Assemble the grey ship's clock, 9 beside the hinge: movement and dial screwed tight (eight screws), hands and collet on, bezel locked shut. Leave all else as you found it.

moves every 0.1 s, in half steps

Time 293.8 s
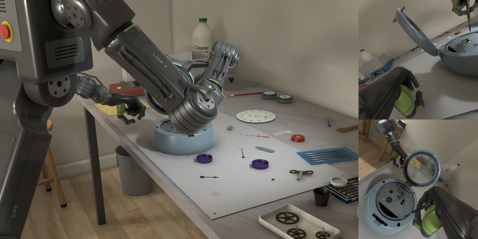C519 R516610582499599511456490589000t517536606i519553608m506545562r490543556l478542551e505582487 L458636625537593499421531447003t517466607i518440607m506457574r490460566l479461559e353568631

R497496501500408500500t501507496i502492495
R496496499500408500500t501508496i502491494
R496496499502414501500t501510495i502490493
R496496499502444501500t501511494i501489492
Rt501512494i501488492
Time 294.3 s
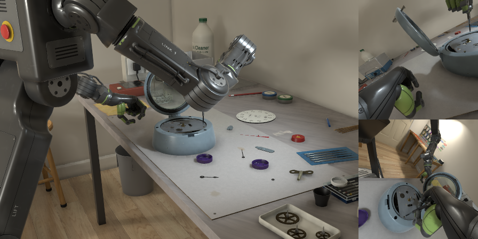C519 R515609583492599508410489542000t517536606i519553608m506545562r490543556l478542551e513574504 L458636625537593499421531447003t517466607i518440607m506457574r490460566l479461559e353568631

Rt501510495i502489493
Rt501506497i501493496
Rt501505497i501494496
R500498500
R500498500500494500500t501505498
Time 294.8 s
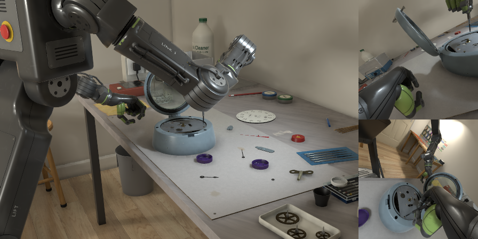C519 R515609582492599508410489542000t518536606i519553608m506545562r490543556l478542551e513574505 L458636625537593499421531447003t517466607i518440607m506457574r490460566l479461559e353568631

R498498499498460499500
R498498499497426501500e518456577
R497496501497410501500e527430585
R498496499500408500500t501507497i502492496e525420582
R498496496500408500500t501509496i502491495e514420579
